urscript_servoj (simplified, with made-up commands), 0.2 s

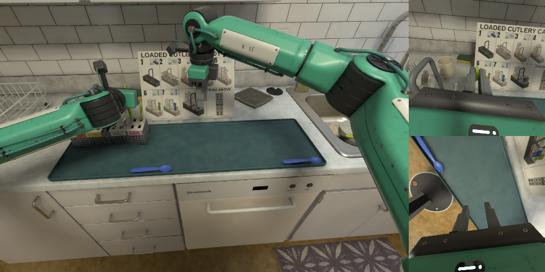R joints 100 14 -84 73 -84 101 -13, 663 -27 1135, 0 -1 -100, 96 -30 1, 32. L joints 80 49 -80 113 13 -67 -108, 736 224 1140, 97 2 -25, -1 -99 -10, 7. Torso joints 647. Base. Head -3 41. Camera 141 -3 1446, 75 -4 -66, -6 -100 0
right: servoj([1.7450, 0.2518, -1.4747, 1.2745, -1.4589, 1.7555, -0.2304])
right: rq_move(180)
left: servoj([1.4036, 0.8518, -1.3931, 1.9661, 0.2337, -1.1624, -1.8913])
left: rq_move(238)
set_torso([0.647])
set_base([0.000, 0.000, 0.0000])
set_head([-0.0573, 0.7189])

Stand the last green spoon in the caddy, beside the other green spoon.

right: servoj([1.7453, 0.2524, -1.4743, 1.2759, -1.4584, 1.7558, -0.2293])
left: servoj([1.3899, 0.8212, -1.3887, 1.8805, 0.2300, -1.1127, -1.8799])
left: rq_move(255)
set_base([0.000, 0.000, 0.0001])
